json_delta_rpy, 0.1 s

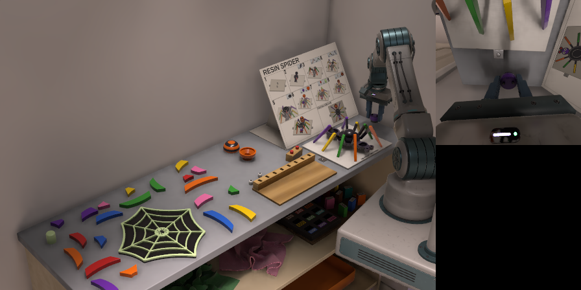R 420 -533 52, 0 -10 -99, 100 -4 0, 35. Base. Camera -399 1454 1108, 54 -68 -50, -78 -62 0

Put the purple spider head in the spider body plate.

{"arm": {"position": {"x": -1.4, "y": 5.2, "z": 21.7}, "rotation": {"roll": 0.2, "pitch": 0.1, "yaw": 5.9}, "grip": 0.23}}
